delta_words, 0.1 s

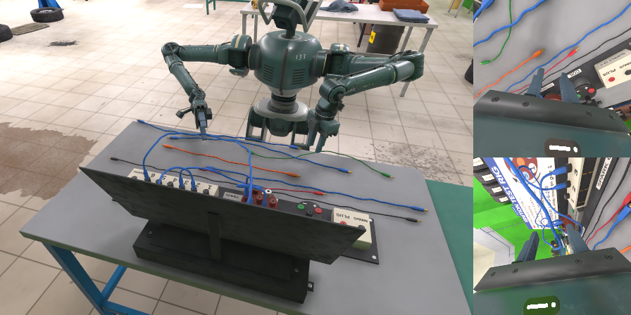R -121 601 858, 21 18 -96, -4 98 17, 55. L 279 596 764, -7 100 -4, 43 0 -90, 32. Base. Camera 779, 0 65 76, 100 -1 0

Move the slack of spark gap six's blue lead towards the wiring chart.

R right 9 down 4 near 11 tipaway 0 L right 0 B500500500
